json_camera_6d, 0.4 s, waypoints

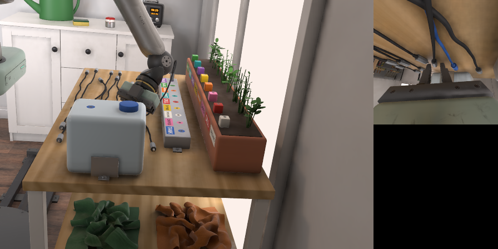R -183 3 1144, -47 83 -30, 87 39 -29, 23. Base. Camera 470, 10 -92 -37
{"arm": {"position": [-0.183, 0.003, 1.144], "rotation": [0.122, 0.396, 0.910, 0.874, 0.392, -0.287], "gripper": 0.023}, "base": [0.000, 0.000, 0.000]}

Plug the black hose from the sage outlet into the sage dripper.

{"arm": {"position": [-0.184, 0.007, 1.145], "rotation": [0.123, 0.399, 0.909, 0.873, 0.392, -0.290], "gripper": 0.023}, "base": [0.000, 0.000, 0.000]}
